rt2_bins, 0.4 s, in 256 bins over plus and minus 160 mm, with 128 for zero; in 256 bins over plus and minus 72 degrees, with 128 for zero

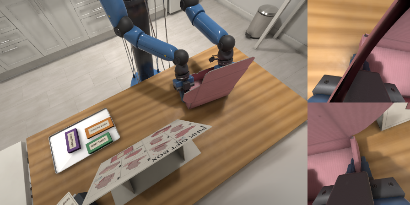R 536 -43 25, 48 -7 -88, -16 -99 -1, 17. L 573 188 24, 46 -7 -89, -16 -99 -1, 13. Base. Camera 811 -344 692, -45 19 -87, 49 87 -6

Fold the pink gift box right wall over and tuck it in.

0 128 128 142 127 128 128 202 128 128 128 128 128 128 243 128 128 128
